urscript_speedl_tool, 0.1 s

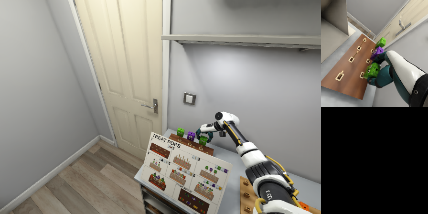R 288 619 551, 0 100 0, -86 0 51, 42, tips 15 18 124, 24 74 125, 6 74 126, -10 43 56, -22 41 51. Base. Head -23 33. Camera 759, 0 55 84, 100 0 0

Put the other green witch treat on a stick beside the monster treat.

speedl(in_tool([0.000, 0.000, 0.000, 0.00, 0.00, 0.00]), a=5)
rq_move(183)
set_thumb([-0.012, -0.051, 0.003])
set_index([0.001, 0.030, -0.002])
set_middle([0.004, 0.022, 0.002])
set_ring([0.000, 0.000, 0.000])
set_little([0.000, 0.000, 0.000])
set_base([0.000, 0.000, 0.00])
set_head([0.00, 0.00])
